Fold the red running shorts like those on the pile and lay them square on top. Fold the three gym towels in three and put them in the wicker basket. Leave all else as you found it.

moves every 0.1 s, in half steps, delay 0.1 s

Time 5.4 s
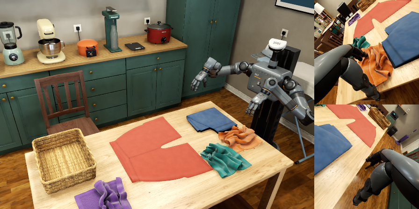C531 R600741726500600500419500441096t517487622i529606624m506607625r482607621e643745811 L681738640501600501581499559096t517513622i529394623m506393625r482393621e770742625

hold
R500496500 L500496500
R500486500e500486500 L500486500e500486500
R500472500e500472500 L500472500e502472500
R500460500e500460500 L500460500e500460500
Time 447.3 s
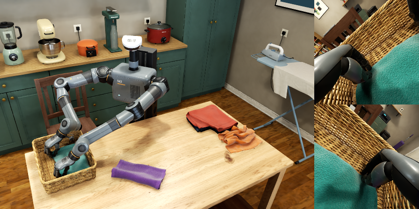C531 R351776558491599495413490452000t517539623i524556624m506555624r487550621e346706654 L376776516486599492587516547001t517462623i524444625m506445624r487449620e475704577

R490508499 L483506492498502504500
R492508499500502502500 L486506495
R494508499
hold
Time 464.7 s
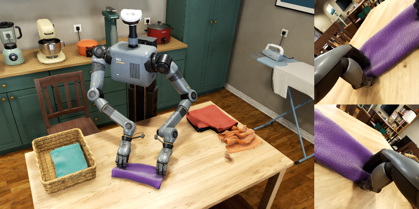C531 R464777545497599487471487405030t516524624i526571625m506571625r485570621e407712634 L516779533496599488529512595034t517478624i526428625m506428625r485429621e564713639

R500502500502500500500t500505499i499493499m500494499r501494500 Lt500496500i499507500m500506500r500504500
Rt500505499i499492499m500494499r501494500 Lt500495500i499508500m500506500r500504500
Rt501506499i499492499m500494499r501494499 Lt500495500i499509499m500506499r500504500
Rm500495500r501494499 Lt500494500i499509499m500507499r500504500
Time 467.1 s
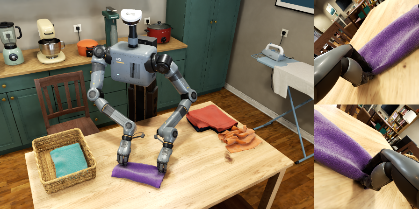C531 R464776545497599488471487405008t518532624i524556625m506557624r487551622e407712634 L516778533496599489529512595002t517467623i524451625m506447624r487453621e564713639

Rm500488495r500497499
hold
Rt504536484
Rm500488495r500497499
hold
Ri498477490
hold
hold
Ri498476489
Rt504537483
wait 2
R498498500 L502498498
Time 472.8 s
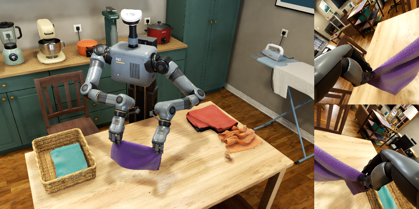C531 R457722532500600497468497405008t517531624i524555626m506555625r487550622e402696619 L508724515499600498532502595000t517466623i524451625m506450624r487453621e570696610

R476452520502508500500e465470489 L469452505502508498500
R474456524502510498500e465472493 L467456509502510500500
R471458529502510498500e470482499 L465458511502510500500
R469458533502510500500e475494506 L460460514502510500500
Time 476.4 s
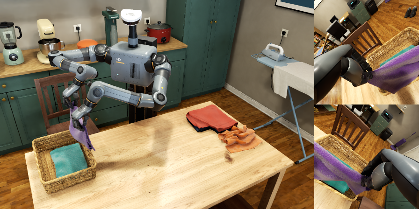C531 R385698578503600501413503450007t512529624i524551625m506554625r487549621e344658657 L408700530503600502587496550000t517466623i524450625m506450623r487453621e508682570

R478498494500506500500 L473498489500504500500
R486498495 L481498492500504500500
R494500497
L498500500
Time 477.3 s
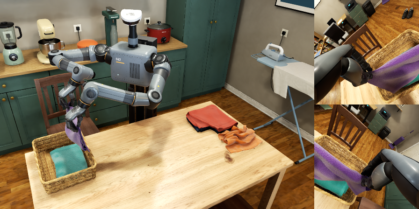C531 R381698577503600501412503453007t512529624i524551625m506554625r487549621e343657659 L403700528504600502588496547000t517466623i524450625m506450623r487453621e501679570

hold
hold
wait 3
R500502500 L502502500
R500512500e500510500 L502514500e502514500
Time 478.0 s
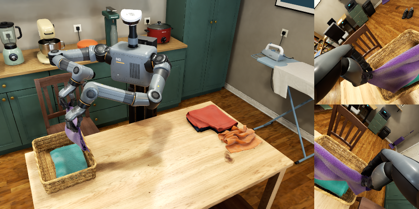C531 R381698577503600501412503453007t512529624i524551625m506554625r487549621e343657659 L402700527504600502588496547000t517466623i524450625m506450623r487453621e501679570

R500528502e500526500 L500528500e502528500
R500540502e500540502 L500542500e502540500
R500550500e500546500 L500550498e502546502
R500550500e500546500 L500550498e502546502
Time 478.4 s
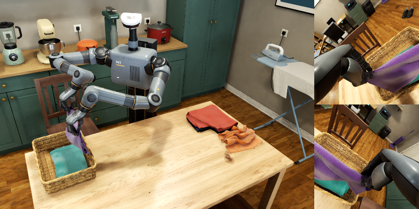C531 R381705577503600501412503453007t512529624i524551625m506554625r487549621e343662659 L403707527504600502588496547000t517466623i524450625m506450623r487453621e501684570

R500544500e500542500 L500542500e502544500
R500542500e500542500 L500540500e502544500
R500542500e500546500 L500544500e502546500
R500544502e500546500 L500544500e502546500
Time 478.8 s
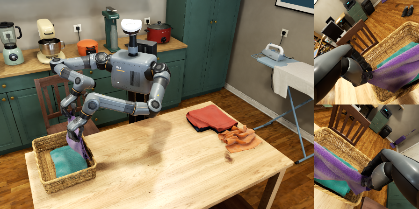C531 R381716577503600501412503453007t512529624i524551625m506554625r487549621e343672659 L403717527504600502588496547000t517466623i524450625m506450623r487453621e501694570

R500546502e500546500 L500546500e502546500
R500544500e500544500 L500544500e502546500
R500540500e500544500 L502542500e500546500
R500534500e500542500 L502534500e500542500
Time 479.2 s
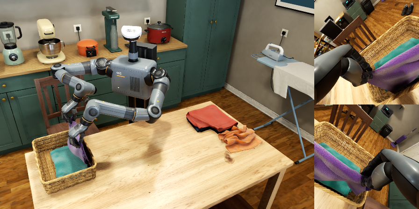C531 R381725577503600501412503453007t512529624i524551625m506554625r487549621e343682659 L403727527504600502588496547000t517466623i524450625m506450623r487453621e501704570

R500524502e500532500 L500522502e500530498
hold
L500500500
R502498500
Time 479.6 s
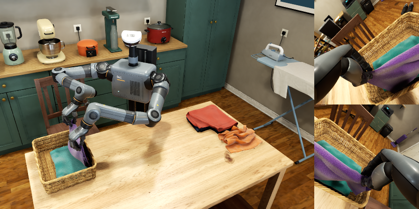C531 R381729577503600501412503453007t512529624i524551625m506554625r487549621e343688659 L402731527504600502588496547000t517466623i524450625m506450623r487453621e501710570

hold
hold
L500502500
hold
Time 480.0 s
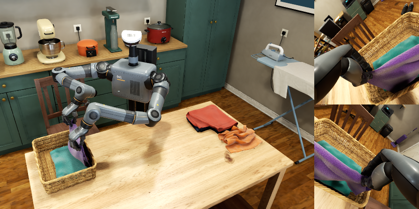C531 R381729577503600501412503453007t512529624i524551625m506554625r487549621e343688659 L402731527504600502588496547000t517466623i524450625m506450623r487453621e501710570

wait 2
R504504502502500498500 L504504502
R508510505502500496500 L508510505500500498500
R510514505503502494500 L510514505503500494500
R510518505505502492500 L512518505503500492500
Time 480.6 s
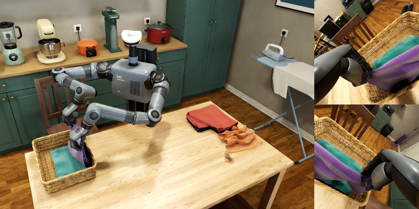C531 R382730577504600502412504453007t512529624i524550625m506554625r487549621e343689659 L403732528504600502588495547000t517466623i524450625m506450623r487453621e502711570

R510526505505500490500 L510524505505500492500
R508530505505500490500 L508530505505500492500
R502534502505500492500 L502532502503500492500
R496534500 L498532498
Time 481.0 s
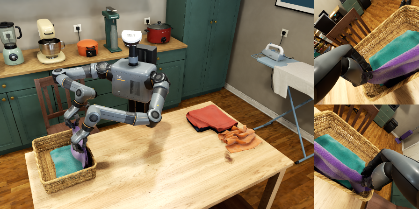C531 R384735579510599505412512453007t512529624i524550625m506554625r487549621e343691659 L405737529510599505588489547000t517466623i524450625m506450623r487453621e502712570

R492530497 L492530495500500500500
R488526495498500504500 L489526493498500504500
R481520490495500508500 L481520490495500508500
R475516488495500510500 L475516488495500510500
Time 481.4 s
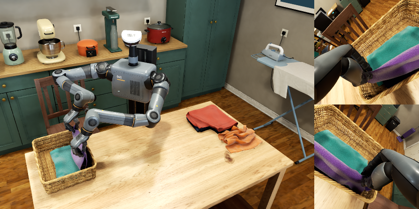C531 R382742578511599506412512453007t512529624i524550625m506554625r487549621e343693660 L404744528511599505588488547000t517466623i524450625m506450623r487453621e500713571

R471514485495502510500 L471514485495502510500
R471516485495502510500 L471514485495502510500
R473516487495500510500 L473516485495500512500
R475516490495500510500 L475518488495500512500
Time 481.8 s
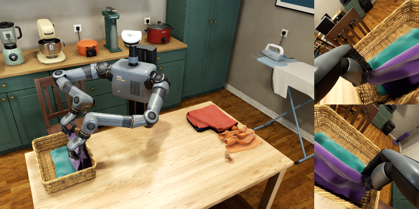C531 R376745574504600502411505454007t512529624i524550625m506554625r487549621e344695660 L398747525504600502588496546000t517466623i524450625m506450623r487453621e497714572

R475516488495500510500 L477518488493500509500
R475518488495500510500 L477518488493500509500t504469486
R475520488495500510500m500487494 L477520488495500510500
R477520488495500510500 L479520486495500510500
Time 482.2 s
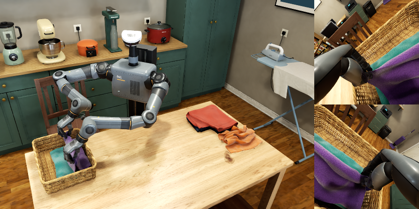C531 R371749572497600499412497453007t512529624i524550625m506555625r487549622e344696660 L392751522496600498588504546000t517466623i524450625m506450623r487453621e495716574

R481518490495500510500i498479490e500502500 L481516488495500508500
R485514493495500508500 L485514493495500506500
R488510495497500506500t509541482 L488510495497500506500
R492508497498500504500t509542482 L492510495498500504500
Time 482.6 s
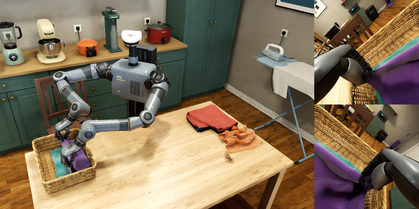C531 R366753569491600496412490454007t512530624i524550625m506555626r487549622e344697660 L388755520491599495588510546000t517466623i524450625m506450624r487453621e492717576

R496504500 Lm500508496
hold
R500500500m500486493 L500498500
hold
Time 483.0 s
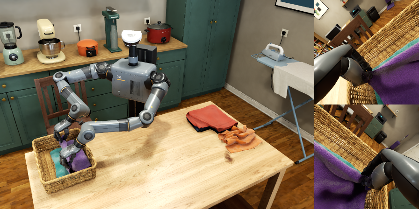C531 R365754569490599495412488454006t512530624i524550625m506555626r487549622e344698660 L387756519489599494588512546000t517466623i524450625m506450624r487453621e491717576

hold
R498502500 L498502498500500502500
R494506497500500502500 L494506497
R490510497498500504500 L490510495498500504500
R486512495497500506500 L487512493498500504500
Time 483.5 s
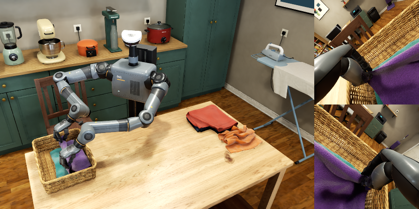C531 R365755568489599495412488454006t512530624i524550625m506555626r487549622e344698660 L386757519488599494588513546000t517466623i524450625m506450624r487453621e491717576

R483516492497500506500 L485518493497500506500
R483520490497500508500 L481520490495500508500
R481522490495500508500 L481522490495500508500
R481522490495500508500 L481522490495500506500
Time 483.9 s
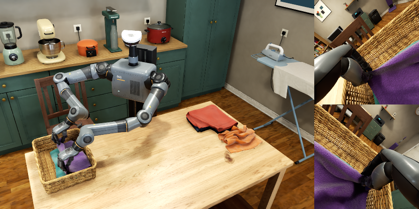C531 R361758567485599493413484454006t513530624i524550625m506555626r487549622e344700660 L383760517484598492587518546000t517466623i524450625m506450624r487453621e488718578

R481522492495500508500 L483522490497500506500
R483524492495500508500 L483522490497500508500
R483524492497500508500 L483524490495500508500
R483524492497500508500 L483524490495500508500
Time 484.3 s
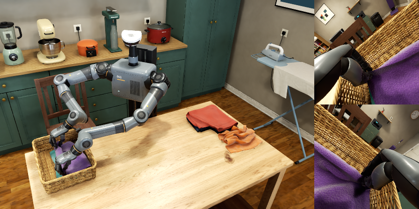C531 R357763564480597489414478454006t513530624i524550625m506555626r487549622e345702659 L378765515480597490586523546000t517466623i524450625m506450624r487453621e483717580

R485520493495500506500 L485520493495500506500
R486518495495500506500 L489518493495500506500
R490514497 L492514495
R494512497500500504500e503500494 L494510495
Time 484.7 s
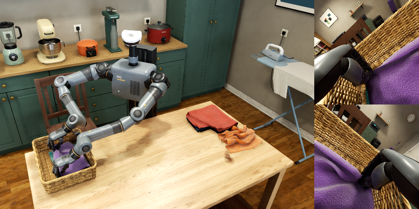C531 R354767563476596487415473455006t513530624i524550625m506556626r487549622e346705658 L375769513475596486585528545000t517466623i524450625m506450624r487453621e478716583

L496504498500500502500
R496506500
L500504498
L500502498
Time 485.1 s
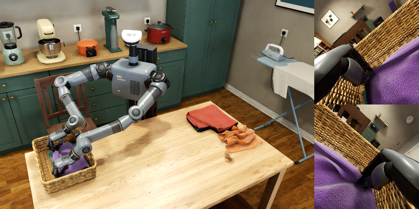C531 R353768562475596487415472455006t513530624i524550625m506556626r487549622e346705658 L374770513474595486584530545000t517466623i524450625m506450624r487453621e476715584

hold
hold
R492506497498500504500 L496502496498500502500
R486506495497500506500 L492504495496500504500
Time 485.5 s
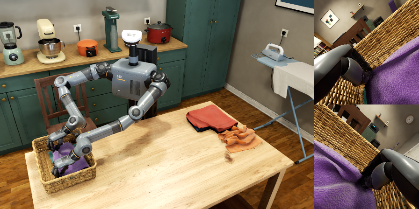C531 R353768562475596487415472455006t513530624i524550625m506556626r487549622e346705658 L374771513474595486584530545000t517466623i524450625m506450624r487453621e476715584

R484508495497500506500 L490504495495500506500
R484508495497500506500 L492504495497500506500
hold
L498502498500500502500
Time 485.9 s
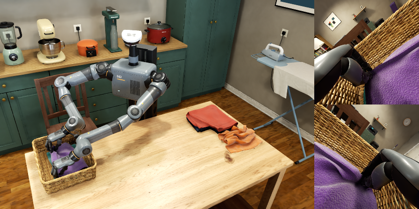C531 R350769561471595484417467456006t513530624i524551625m506556627r487549622e347705657 L373771512470594484583534544000t517466623i524450625m506450624r487453621e474715585

R498506500500502502500
hold
hold
hold
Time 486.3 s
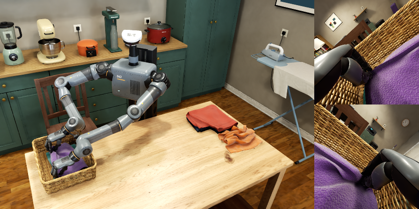C531 R350769560470594484417466456006t513531624i524551625m506556627r487549622e347706657 L373771512469594484583535544000t517466623i524450625m506450624r487453621e473715585

hold
Lt503469487
R496506502t507535486i499483492m500489494r500498498 L498502498t503474490i499517492m500505497r500497501
R494506499500500502500t505516495i500500498m500501497r499510501 Lt501491497i500500498m500492499r499489501
Rt504494499i502517500m500510497r498519500 L496500498498500502500t500510501i502484501m500482501r498479501
R496506500500500502500t504488499i502520500m500513498r498520499 Lt499516501i502480500m500479500r498478500
R496502498t503486500i502518499m500514499r499516499 Lt499519501i502481499m500483500
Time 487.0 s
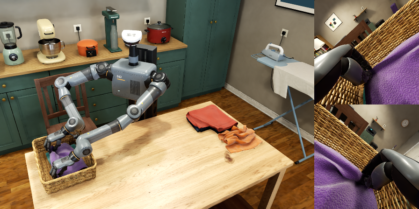C531 R350769560470594484417466456012t514532624i524558626m506562626r486559622e347706657 L372771511469594483583535544005t517464622i524444625m506442624r486442622e473714586

R498500498500500502500t502488500i501511499m500512500 L498500500500500502500t499515500i501489499m500492500r499492499
R498498498t501491500i500503499m500504500r500503500 L498498500t500511500i500496500m500498500
R500498498 L500498498t500508500
R498496498t500495500m500498500 L500498498t500505500
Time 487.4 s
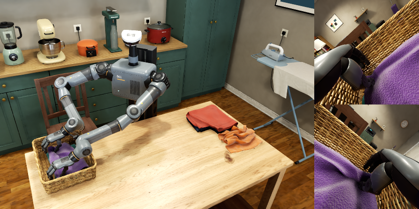C531 R349769560469594484417465456040t518519623i526575624m506576625r485575621e347706657 L372771511468593483582536544040t517482623i526426625m506426625r485426621e473714586

R498496498500500502500 L500496498t500503500
R498494498t500498500m500499500 L500494500500500502500t500501500
R498494498 L498492500t500500501
R498492498498500500500t500500501 L498492498t500498501
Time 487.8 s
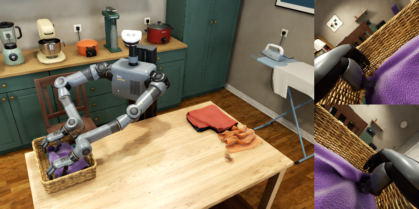C531 R348768560468593484417464456042t517516623i526574624m506574625r485574621e347706657 L371770511468593483582537544043t517485623i526426625m506426624r485426621e473714585

R496490498t500501501 L496490500t500498501
R494490499500500502500t500508500i500497500m500498500r500495500 L496490500498502502500t500497500
R496490500500500502500t501519497i499491499m500495499 L496490500t500497500
R498492500t501526494i499486498m500492498r500495500 Lt500497500
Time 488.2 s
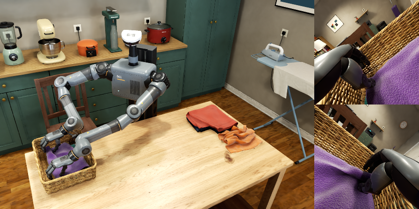C531 R347766559468593483418464457040t517517624i526574624m506573624r485573621e346705657 L371768511467593483582537543041t517483624i526426625m506426624r485426621e473714585

Rt499496500i500503500m500502500r500503500
Ri501508501
Rt499485503
hold
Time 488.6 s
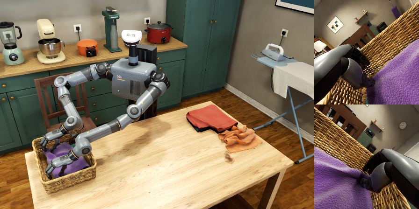C531 R347765559467593483418463457029t517526622i526571624m506572624r485572621e346704657 L371767511466593482582538543038t517480624i526426625m506426624r485426621e473713585

hold
R502492500500500498500 L502492500500498498500
R502484500 L502482500502498496500
R502474500502500496500 L506474503503500494500
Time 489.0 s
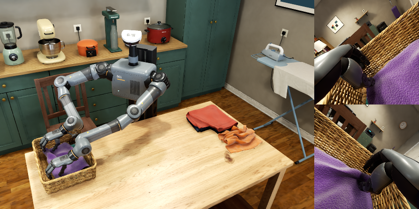C531 R347765559468593483418464457037t517520623i526574624m506574624r485574621e346704658 L371767511467593482582537543038t517480624i526426625m506426624r485426621e474714585

R504468502505500492500 L508466503503500494500
R508460505505500490500e491472505 L510460505505500492500
R512456505505500490500e491470505 L513454507507500491500
R511456507507500489500e493474505 L515456509507500489500
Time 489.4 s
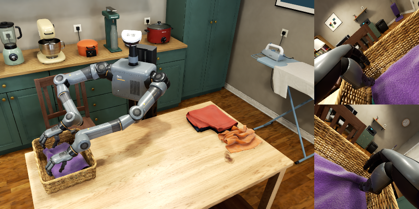C531 R348759560472595485416469456037t517520623i526574624m506574624r485574621e345700659 L372760511471595485584532544038t517480624i526426625m506426624r485426621e477714582

R515460507507500487500e496478504 L519460510507500487500
R519462510507500487500e495478506 L521462512507500487500
R523464512507500487500e495478506 L525464514507500487500
R527466515507500485500 L531466515507500485500
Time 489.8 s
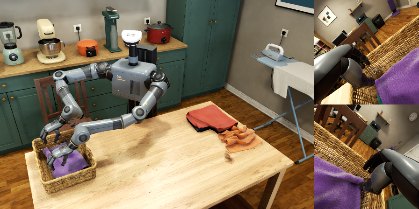C531 R352750562481598490414479454037t517520623i526574624m506574624r485574621e344695660 L376751514480597490586522546038t517480624i526426625m506426624r485426621e481712578

R531466515507500485500 L533468517507500485500
R535470517507500487500 L536470519507500487500
R536474519507502487500 L538474520507500487500
R535478517507502487500 L536478519507502487500e526490484
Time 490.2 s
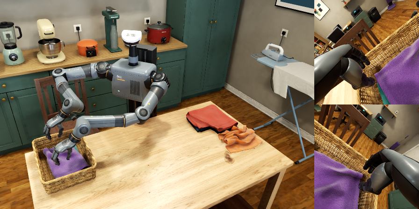C531 R357744565490599494412489453037t517520623i526574624m506574624r485574621e343691661 L382745517490599494588512547038t517480624i526426625m506426624r485426621e487711575

R531482515507500489500 L531482517507502491500
R525488512505500492500 L523488512505500492500
R517492508502500496500 L517494510503500494500
R510496505 L510496505502500496500
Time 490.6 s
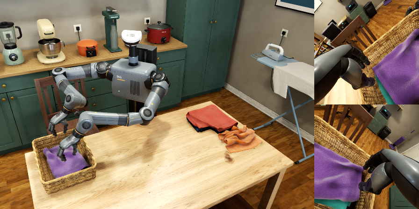C531 R365739569499600500411499454037t517520623i526574624m506574624r485574621e343690661 L391741521498600499588502547038t517480624i526426625m506426624r485426621e492710572

hold
hold
hold
hold
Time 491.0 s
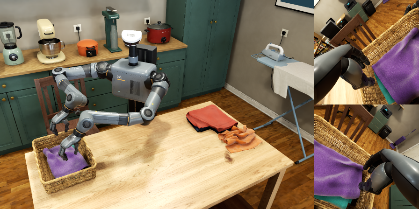C531 R366739569500600500412500453037t517520623i526574624m506574624r485574621e343690661 L392740522500600500588500547038t517480624i526426625m506426624r485426621e492710572

R497498494500498500500t500504500i500498500m500498500r500496500 L494498497t500497500i500504500m500503500r500503500
R493496489498496502500t500505500i500496500m500496500r500495500 L490496495498498502500t500495500i500505500m500505500r500505500
R490494483495496506500m500496500 L485496491498496504500
R486494477495494508500i500499500m500500501 L481496486498496504500t500491498i500505498r500503500
R483492470495490510500t501512497i500494499m500497499 L476492482497496506500t500499500i500501500m500501500
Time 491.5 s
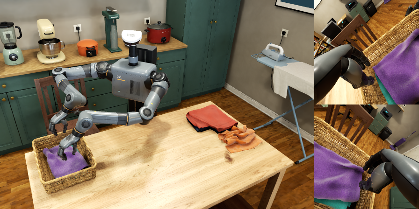C531 R365738567498600499413498452030t517524623i526571624m506570624r485569621e343690660 L390740521499600499588502548029t517476624i526431625m506430624r485430621e490709573

R479488466493488511500t500502500i500499500m500499500 L470490479495496508500
R477488464491488511500t501510498i500494499m500496499 L468492481495494508500
R477488464491490511500t500494502i500501501m500500501e503496490 L468492479495494506500t500501500
R477488464491490513500t500495501e503496488 L468490479495494506500
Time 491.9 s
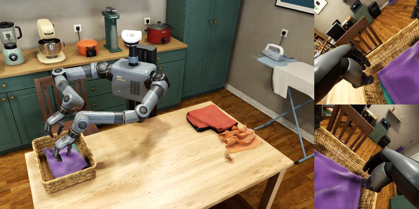C531 R361736560491599494417489445021t517530623i525567624m506568624r485569621e343690659 L384738516494600496586507551027t517475624i525432625m506431624r485431621e484705574

R479488464491490513500e503498490 L468490479495494508500
R481492470493490509500 L474494481
R484492474493492507500 L477492486497496506500
R488494483495494506500 L483494490
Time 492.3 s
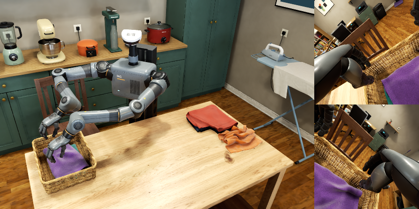C531 R356733552483598487423479440026t517526624i525568625m506569625r485569621e344689657 L377736512490599494583511554027t517475624i525431625m506431624r485431621e476699577

R491494487497496506500 L489496493496498502500
L496496496498498502500
hold
R502498500498498500500 L500500498
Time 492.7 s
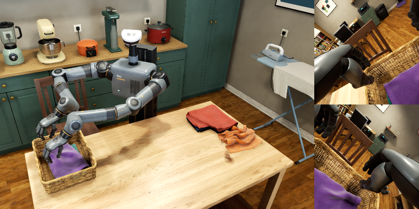C531 R353733549480597484425475438026t517525624i525568625m506569625r485569621e344690656 L374736510488599492582514555027t517475624i525431625m506431624r485431621e472697579

hold
R500500500500500500500
hold
Re500500500 Le502506498
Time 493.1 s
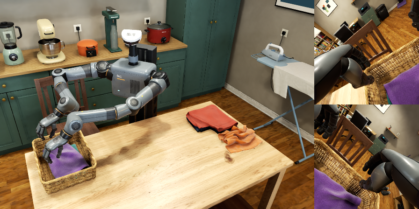C531 R354733549480597484426474438026t517525624i525568625m506569625r485569621e344690656 L374736510488599492582514555027t517475624i525431625m506431624r485431621e472697579

R500506500 L502506500
R500520500e500520500 L502520500e502522498
R500536502e500534500 L500534500e500534500
R500550500e500546500 L500550500e500546500
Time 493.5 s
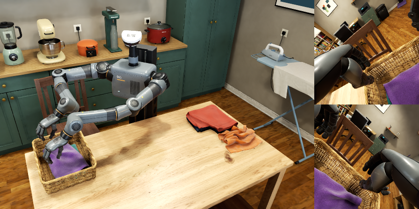C531 R354734549480597484426474438026t517525624i525568625m506569625r485569621e344691656 L374737510488599492582514555027t517475624i525431625m506431624r485431621e472699579

R498548498e500546500 L498550500e500546502
R500548500e500546500 L500548500e500546502
R502544502e500544500 L500544502e500544500
R502542502e500542500 L500542500e500542500
